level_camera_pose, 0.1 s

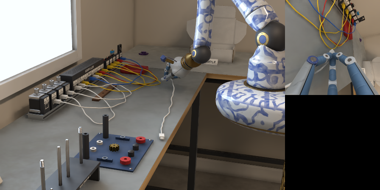R 116 472 1752, -45 54 71, 58 -43 70, 0, tips 0 -8 147, 6 3 147, -7 4 147. Base. Camera 527, 1 31 95, 100 -2 0
R529618688455554571558457570000t500500500i500500500m500500500 B500500500

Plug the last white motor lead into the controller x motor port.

R524615687446550567551456574000t500505497i493497496m507495496
